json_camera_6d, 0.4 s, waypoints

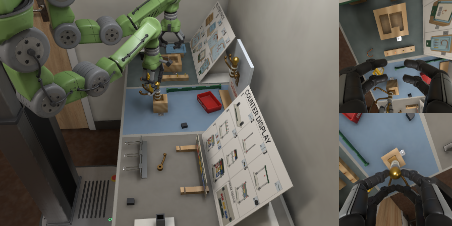R -70 -135 1215, 0 72 69, -43 62 -65, 21, tips 18 -19 146, 18 18 146, -18 6 142, -18 -6 142. L 4 -322 1354, -1 73 69, 99 11 -11, 31, tips 18 24 130, 18 -24 131, -18 -24 131, -18 24 131. Base. Camera 887, 0 -73 -69
{"right": {"position": [-0.070, -0.135, 1.215], "rotation": [0.901, 0.299, -0.313, -0.433, 0.621, -0.653], "gripper": 0.021, "thumb": [0.018, -0.019, 0.146], "index": [0.018, 0.018, 0.146], "middle": [-0.018, 0.006, 0.142], "ring": [-0.018, -0.006, 0.142]}, "left": {"position": [0.004, -0.322, 1.354], "rotation": [0.150, -0.679, 0.719, 0.989, 0.107, -0.105], "gripper": 0.031, "thumb": [0.018, 0.024, 0.130], "index": [0.018, -0.024, 0.131], "middle": [-0.018, -0.024, 0.131], "ring": [-0.018, 0.024, 0.131]}, "base": [0.000, 0.000, 0.000]}

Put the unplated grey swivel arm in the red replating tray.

{"right": {"position": [-0.071, -0.126, 1.205], "rotation": [0.945, -0.224, 0.240, 0.328, 0.652, -0.684], "gripper": 0.006, "thumb": [0.018, -0.002, 0.140], "index": [0.018, -0.005, 0.136], "middle": [-0.018, -0.003, 0.136], "ring": [-0.018, 0.003, 0.136]}, "left": {"position": [0.004, -0.322, 1.354], "rotation": [0.150, -0.679, 0.718, 0.989, 0.107, -0.106], "gripper": 0.032, "thumb": [0.018, 0.023, 0.130], "index": [0.018, -0.024, 0.131], "middle": [-0.018, -0.024, 0.131], "ring": [-0.018, 0.024, 0.131]}, "base": [0.000, 0.000, 0.000]}
